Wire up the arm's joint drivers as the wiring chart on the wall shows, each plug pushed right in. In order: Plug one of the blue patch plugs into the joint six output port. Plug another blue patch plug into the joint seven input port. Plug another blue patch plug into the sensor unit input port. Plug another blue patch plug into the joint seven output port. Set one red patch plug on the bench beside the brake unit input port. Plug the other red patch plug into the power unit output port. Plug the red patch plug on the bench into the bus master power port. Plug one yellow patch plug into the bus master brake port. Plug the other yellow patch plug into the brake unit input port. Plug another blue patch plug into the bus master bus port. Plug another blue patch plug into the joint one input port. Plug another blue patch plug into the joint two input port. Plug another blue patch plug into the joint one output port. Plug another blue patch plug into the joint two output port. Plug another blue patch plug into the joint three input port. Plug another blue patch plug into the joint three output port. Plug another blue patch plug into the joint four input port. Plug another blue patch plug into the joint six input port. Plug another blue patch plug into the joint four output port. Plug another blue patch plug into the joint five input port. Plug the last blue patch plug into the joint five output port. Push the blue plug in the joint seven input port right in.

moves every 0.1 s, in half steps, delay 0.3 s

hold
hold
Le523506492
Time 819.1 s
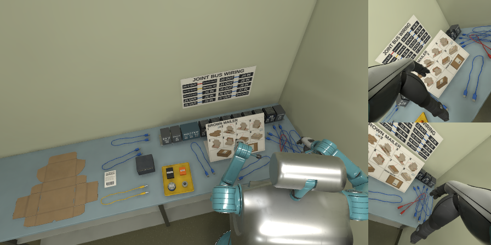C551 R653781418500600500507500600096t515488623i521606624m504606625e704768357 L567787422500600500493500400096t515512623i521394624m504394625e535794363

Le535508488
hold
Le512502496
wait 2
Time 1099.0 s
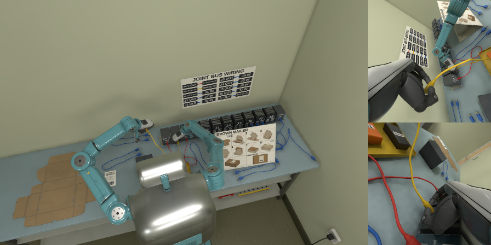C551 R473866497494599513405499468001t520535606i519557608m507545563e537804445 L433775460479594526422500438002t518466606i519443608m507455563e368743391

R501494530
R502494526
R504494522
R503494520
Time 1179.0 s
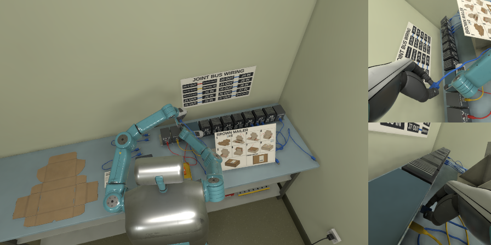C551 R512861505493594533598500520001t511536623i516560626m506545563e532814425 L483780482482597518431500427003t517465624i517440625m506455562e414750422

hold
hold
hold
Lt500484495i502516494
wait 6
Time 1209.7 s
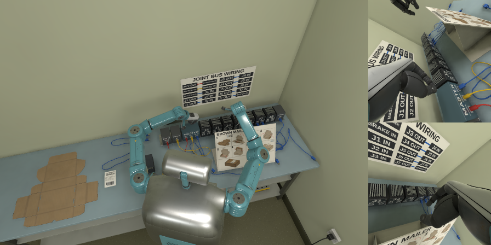C551 R578789490497600501557501582014t514527624i516568625m506544574e590775410 L503812501490597524408500461000t515458624i517447626m507456568e421769449

L524568507508516503500t500517500i499484500m500500505
L530584506508518503500t500517500i498484500m500500505
L528592505508518503500t500511500i499490500
L521590505507514500500
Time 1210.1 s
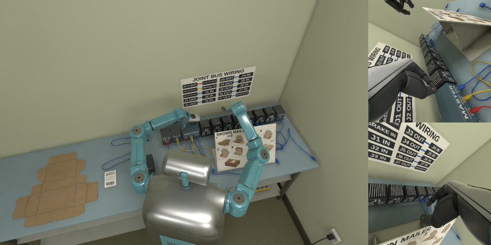C551 R578789490497600501557501582014t514527624i516568625m506544574e590775410 L505818501491596525406500465000t515460624i517445625m507456569e423773449

L512582504504510501500t500501500e518536495
L504568501
L503554500
L500540500t500499500
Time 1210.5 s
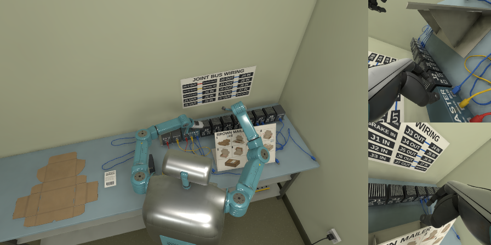C551 R578789490497600501557501582014t514527624i516568625m506544574e590775410 L511836503492595532403500477018t515476624i515430626m507456574e429783449

L500526500
L500512500
hold
hold
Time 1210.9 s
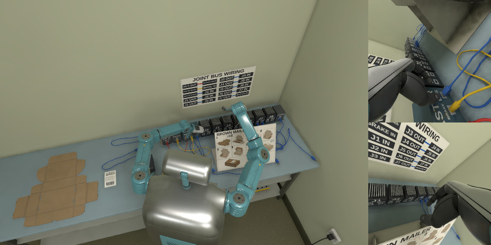C551 R578789490497600501557501582014t514527624i516568625m506544574e590775410 L512849503492594532402499479018t515476624i515430626m507456574e432788448

L499510502501500498500
L499522502
L498534503
L498540503
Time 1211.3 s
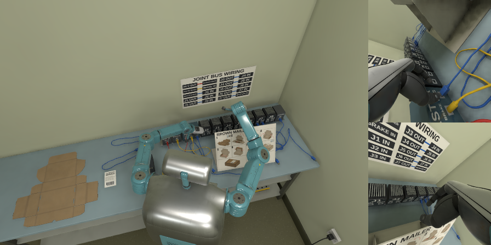C551 R578789490497600501557501582014t514527624i516568625m506544574e590775410 L512850503493594532402499479017t515475624i515430626m507456574e432789448

L499538502
L499530502
L500522500
L500514500
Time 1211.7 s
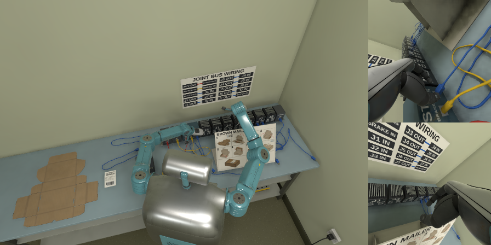C551 R578789490497600501557501582014t514527624i516568625m506544574e590775410 L512857503493594533402500479017t515475624i515430626m507456574e433793447

hold
L500502500
hold
hold
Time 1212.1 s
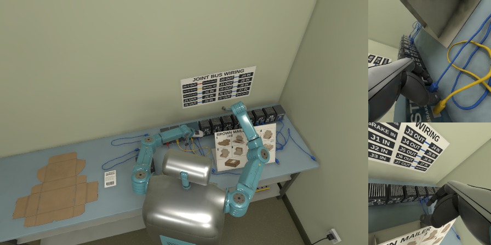C551 R578789490497600501557501582014t514527624i516568625m506544574e590775410 L511862504493594533402500479017t515475624i515430626m507456574e434795446

Lt500499500i499502500
Lt500496500i499504500
Li500504500
Li500505500
Lt500497500i500505500
Lt500497500i500505500
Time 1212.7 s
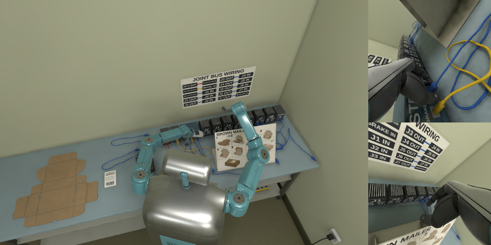C551 R578789490497600501557501582014t514527624i516568625m506544574e590775410 L511862504493594533402500479014t515473624i515432626m507456574e434796446

Li501505500
Lt500497500i501505500
Lt500497500i501505500
Li500501500
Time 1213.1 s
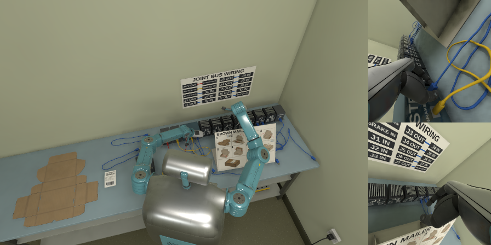C551 R578789490497600501557501582014t514527624i516568625m506544574e590775410 L511862504493594533402500479008t515470624i515438626m507456574e434796446

Li500505498
Lt501491497i502512495m500500497
Lt501484495i503518493
Lt502483494i503518493m500500497
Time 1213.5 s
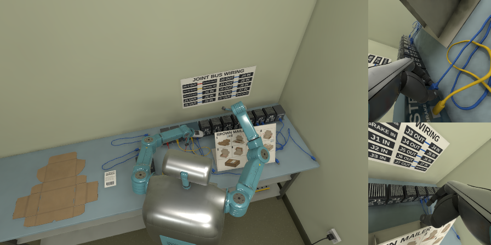C551 R578789490497600501557501582014t514527624i516568625m506544574e590775410 L512862504493594533402500479005t515468624i516440626m507456574e434796446

Li503518493m500500497
L499500502t502483494m500500497
Lm500500497
L498500503m500500497
L497500505
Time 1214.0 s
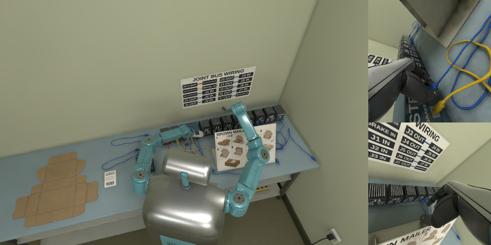C551 R578789490497600501557501582014t514527624i516568625m506544574e590775410 L511862504493594533402500479003t515467624i516442625m507456570e434796446

Lm500500497
hold
Lm500500497
hold
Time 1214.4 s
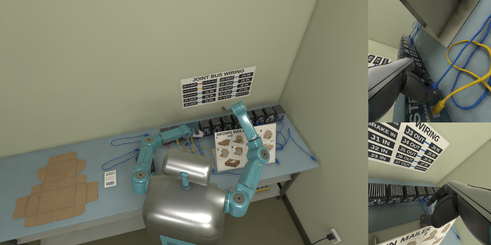C551 R578789490497600501557501582014t514527624i516568625m506544574e590775409 L511862504493594533402500480003t516467624i516442625m507456567e434796446

Lt502479493i504522491
Lt504467485i507534482
Lt505462480i509539477
L495500507t505461479i508539476m500499499
L496500509502498501500t505460479
L494500513t505461479
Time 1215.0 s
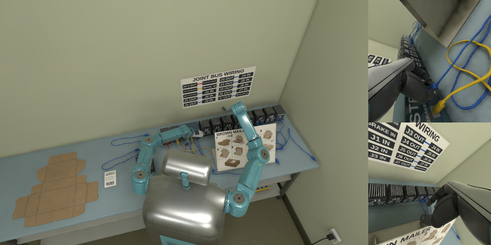C551 R578789490497600501557501582014t514527624i516568625m506544574e590775410 L511862504493594533402500480003t516467624i516443625m507456564e434796446

L490500517i508539475
L488502521502498501500
L485502524
L483502524
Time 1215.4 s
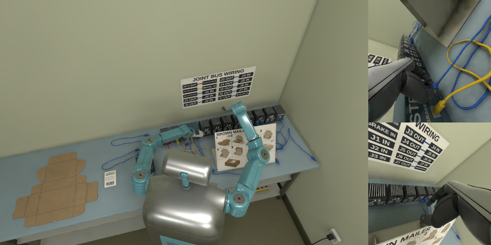C551 R578789490497600501557501582014t514527624i516568625m506544574e590775409 L511862504493594533402500479003t516466624i516443625m507455563e435796446

L483502524
hold
hold
L493502510
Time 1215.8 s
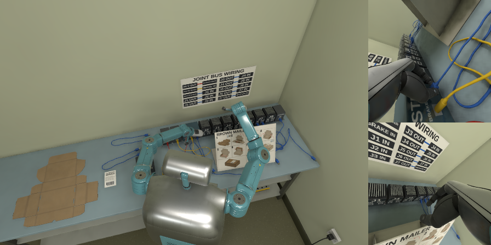C551 R578789490497600501558501582014t514527624i516568625m506544574e590775409 L511862506493594533402500479002t517466623i517442626m507455563e436796446

L500502500500498500500
L500502500500500500500
L500502500
hold
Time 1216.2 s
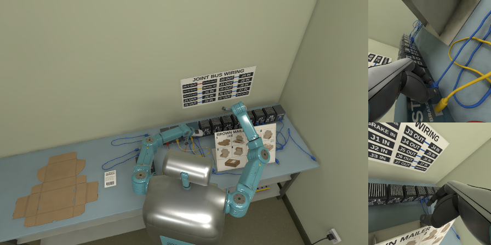C551 R578789490497600501557501582014t514527624i516568625m506544574e590775409 L511862506493594533402500479002t517466624i517442626m507455563e436796446

hold
Lt503470487i506532483
Lt501489497i502512496
Lt500501500i500499500
Lt500501500i500499500
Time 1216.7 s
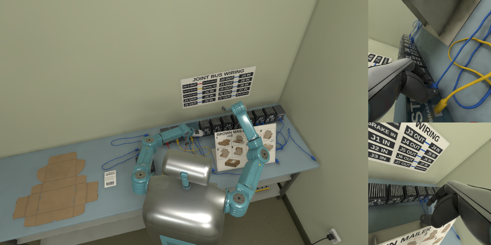C551 R578789490497600501557501582014t514527624i516568625m506544574e590775410 L511862505493594533402500479003t516467624i516442625m507455563e435796446

Lt500501500i500498500
Lt500502500i500498500
Lt500505499i500494499m500500502
Lt499507500i499492499m500499504
Lt499504500i499494499m500501505
Li499497500m499500506
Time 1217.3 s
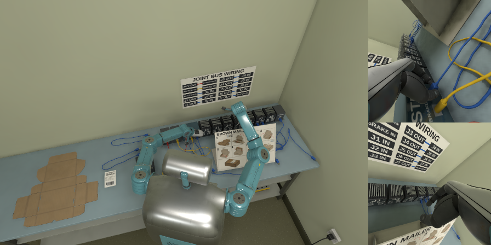C551 R578789490497600501557501582014t514527624i516568625m506544574e590775410 L511862506493594533402500479007t516469624i516439626m507455563e436796446

Lm499501505
L501494498
L501488496m500500502
R498500499500498500500 L500478493m500500502e488482506
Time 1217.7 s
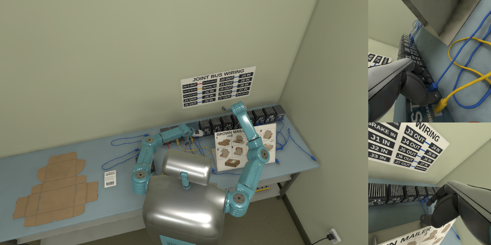C551 R578789490497600501557501582014t514527624i516568625m506544574e590775410 L511862506493594533402500479016t516475624i516432625m507455568e436796446

R497500498500496500500 L499470487496500499500e485476507
R493502495500488500500 L500460476488500496500
R486504492500478500500 L499456463479500495500m500500501
R478506489496466502500 L498456454470500494500
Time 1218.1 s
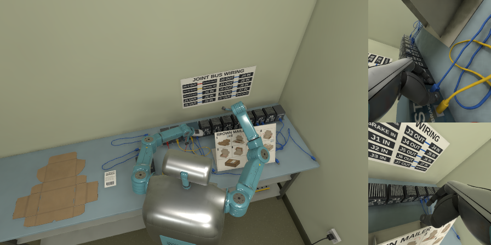C551 R578789490497600501557501582014t514527624i516568625m506544574e590775409 L511860505493594533402500479016t515474624i515432625m506455572e434794447

R474506489490456503500 L497462452466500493500m500501501
R471508489482452505500 L498472457469500495500
R470510494475454504500 L498482469476500495500m500501501
R471512496468456504500 L498490482487500498500m500500501
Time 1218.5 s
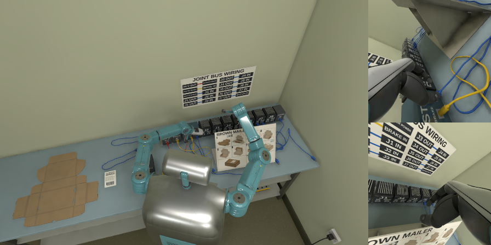C551 R575790489497600500543502590014t514527624i516568625m506544574e592777408 L511851497497598519402501479015t515474624i515432625m506456573e430790447

R474518499467460501500
R481524499471464499500
R488526499480470498500
R493522500490478497500
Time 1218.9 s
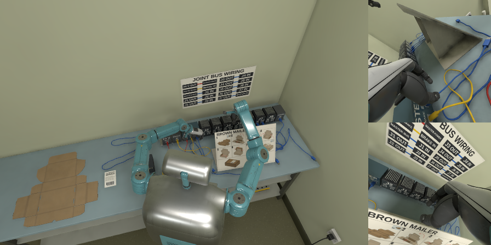C551 R569792486497598481510519598014t514527624i516568625m506544574e587774411 L511846489500600503402500479015t515474624i515432625m506457574e427789447

R497518500496486499500
R500512500
hold
hold
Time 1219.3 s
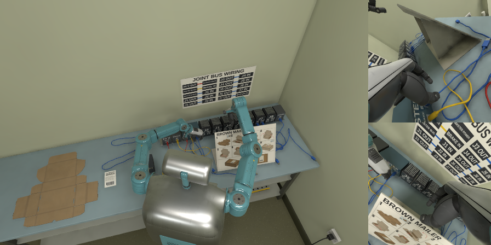C551 R566797485504594465489535593014t514527624i516568625m506544574e580770415 L511846489500600502402500479015t515474624i515432625m506457574e427789447

hold
R501508496
R501516491
R503528482
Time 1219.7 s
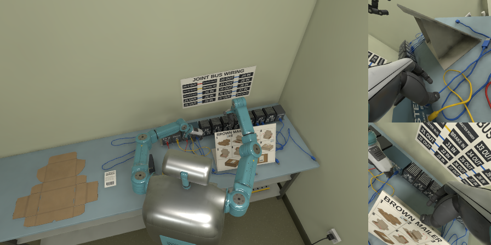C551 R566798485505594465486535593014t514527624i516568625m506544574e579770415 L511846489500600502402500479015t515474624i515432625m506457574e427789447

R503538478
R503544475500500500500
R503542475
R503532482
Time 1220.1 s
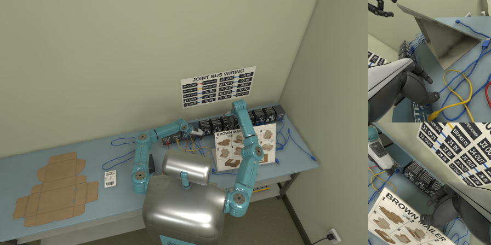C551 R566803483505594465487535593014t514527624i516568625m506544574e582774413 L511846489500600502402500479015t515474624i515432625m506457574e427789447

R503522490500500500500
R500510493
R500504497
hold
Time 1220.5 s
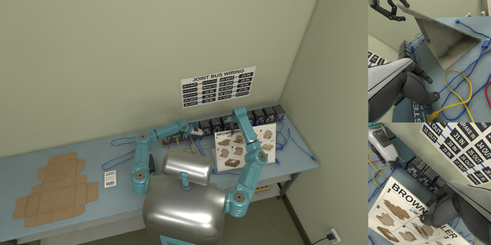C551 R567811478505594465486535593014t514527624i516568625m506544574e588783410 L511846489500600502402500479015t515474624i515432625m506457574e427789447

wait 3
Rt501504500i500497500
hold
Ri500497500
Rt500503500i499496500
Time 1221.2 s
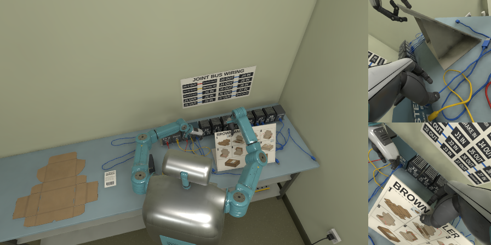C551 R567812478505594465486535593014t514527624i516568625m506544574e589784409 L511846489500600502402500479015t515474624i515432625m506457574e427789447

Rt500503500
Ri500496500
Rt500503500i501496500
Rt500503500i501496500
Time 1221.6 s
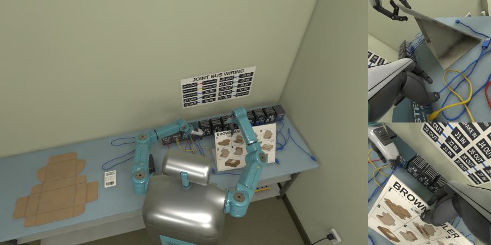C551 R567812478505594465486535593008t515531624i515564625m506544574e589784409 L511846489500600502402500479015t515474624i515432625m506457574e427789447

Rt500501500i500496500
Rt500498500i500496500
Ri500496500
Ri501496500
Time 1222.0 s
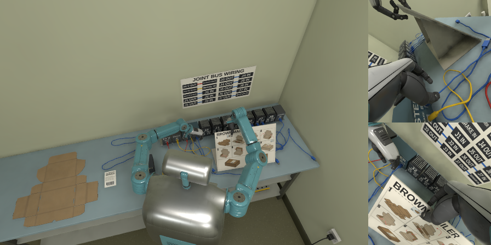C551 R567812478505594465486535593003t515533624i516559625m506544574e589784409 L511846489500600502402500479015t515474624i515432625m506457574e427789447

Ri501495500
Ri501495500
Rt500504499i500497499
Rt501515496i502487494m500500497
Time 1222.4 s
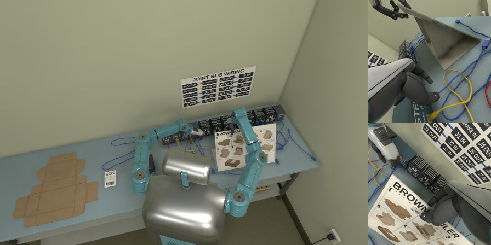C551 R567812478505594465486535593003t515531624i516555625m506544574e589784409 L511846489500600502402500479015t515474624i515432625m506457574e427789447

Rt500504500i500499499m500499500
Rt500504500i501494498
Rt501514495i503482492m500500499
Rt503525489i506470484m500500497
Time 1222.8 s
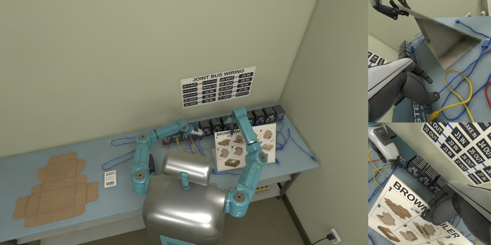C551 R567812478505594465486535593000t515535623i517549625m506544573e589784409 L511846489500600502402500479015t515474624i515432625m506457574e427789447

R501500498t504528487i507469482
R502500494i506470482m500500497
R504500488m500500497
R505500482m500500497
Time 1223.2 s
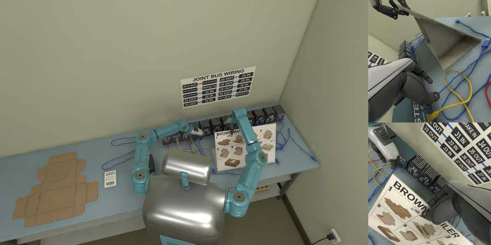C551 R567812478505594465487535593000t515536624i518548624m506543572e589784409 L511846489500600502402500479015t515474624i515432625m506457574e427789447

R508500479m500500497
R507500476
R507500476m500500497e523502485
R506500477e520502485
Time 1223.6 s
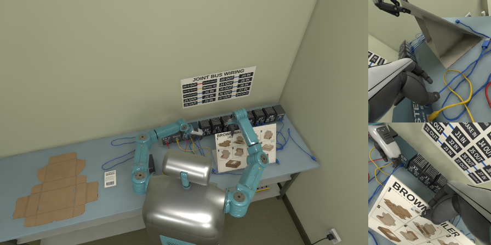C551 R568812475505594465487535593000t515536624i517547624m506543568e591785407 L511846489500600502402500479015t515474624i515432625m506457574e427789447

R505498482m500500497
R505500486
R503500492
Rm500501499
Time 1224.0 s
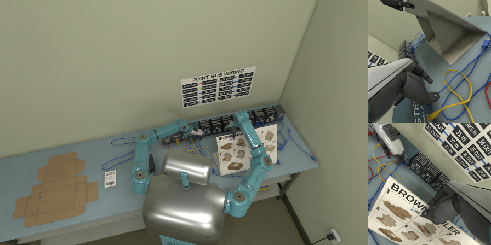C551 R569812470505594466487535593000t515536623i517547624m506543565e595787404 L511846489500600502402500479015t515474624i515432625m506457574e427789447

hold
hold
hold
Rt502515495i503484493
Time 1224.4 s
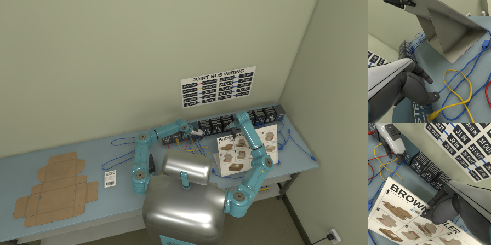C551 R569812469505594465487535593000t515536623i517547624m506544563e596787403 L511846489500600502402500479015t515474624i515432625m506457574e427789447

Rt499500500i500499500
Rt500499500i500501500
Rt500499500
Rt501499500i500502501
Rt500498499i499503501
Rt500493499i497518501m500499504
Rt500486500i497526499m500500506
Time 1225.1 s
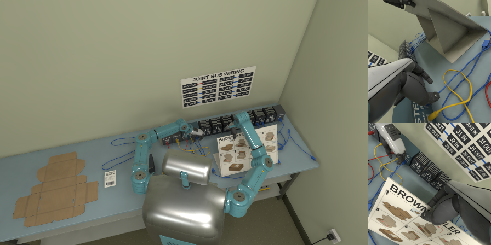C551 R569812469505594465486535593000t515533624i517548624m506544563e596787403 L511846489500600502402500479015t515474624i515432625m506457574e427789447

Rt500489501i498520499m500500506
Rt501495501i500509500m500500503
Rt500501501i500499501m500500502
Rt500504500m500500502
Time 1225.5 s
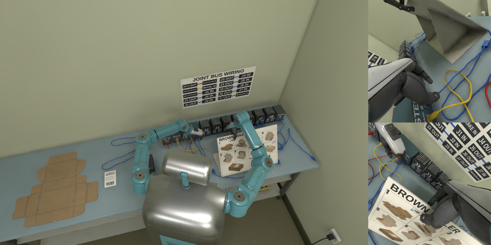C551 R569812469505594465486535593015t515524624i515566625m506544567e596787403 L511846489500600502402500479015t515474624i515432625m506457574e427789447

Rm500501503
Rt500502500m500500502
R500498500m500500502
R499492504m500500502
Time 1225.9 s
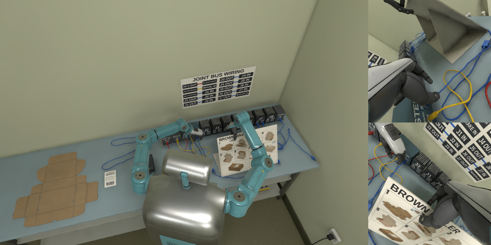C551 R569812469505594465486535593018t515524624i515570626m506544570e596787403 L511846489500600502402500479015t515474624i515432625m506457574e427789447

R499480509
R498470513m500500502
R498462516
R499454519
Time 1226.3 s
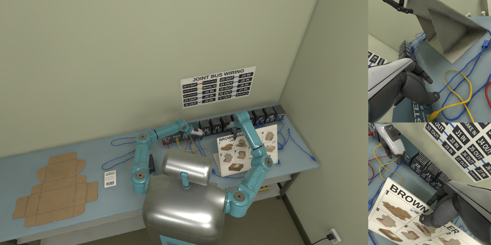C551 R569810469505594465486535593017t515525625i515569626m506544573e596787403 L511846489500600502402500479015t515474624i515432625m506457574e427789447

R508450513
R519450504
R535458485507498497500e528476485
R545474464513494495500e560492457
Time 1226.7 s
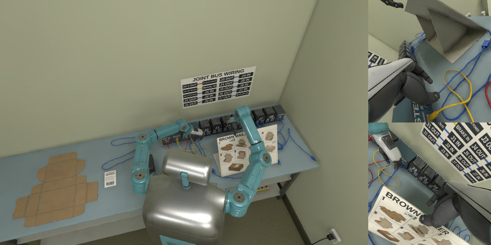C551 R569802473505594465486535593017t515525625i515569626m506544574e593781407 L511846489500600502402500479015t515474624i515432625m506457574e427789447

R550498440520490492500e580522429
R550522423529488491500e588546403
R546540415532488489500
R541550414532488489500
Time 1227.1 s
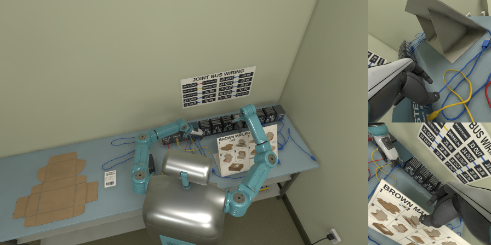C551 R577794468509596472484529594017t515525625i515569626m506544574e599776403 L511846489500600502402500479015t515474624i515432625m506457574e427789448

R537558423527490490500
R533566435520492492500e541530380
R529572452512494496500
R525578464
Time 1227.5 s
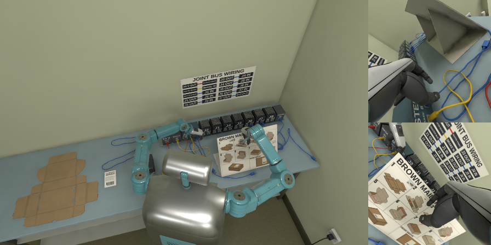C551 R587803451518598497477507597017t515525625i515569626m506544574e617786380 L511846489500600502402500479015t515474624i515432625m506457574e427789447

R522580472
R523580475
R523580475
R523582475
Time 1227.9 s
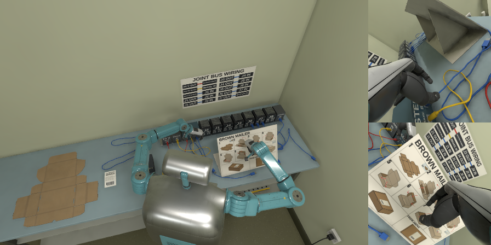C551 R593819442521598505474500597017t515525625i515569626m506544574e623791357 L511846489500600502402500479015t515474624i515432625m506457574e427789447

R523582475
R523580475
R522574476
R519564479
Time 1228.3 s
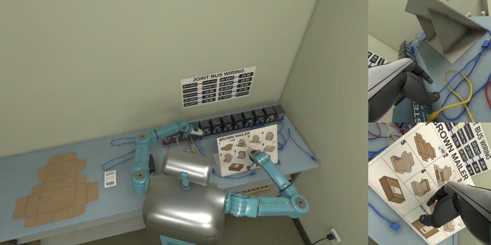C551 R598837436521598505474501597016t515525625i515569626m506544574e625790346 L511846489500600502402500479015t515474624i515432625m506457574e427789447

R515550486
R510536490
R505520493
hold
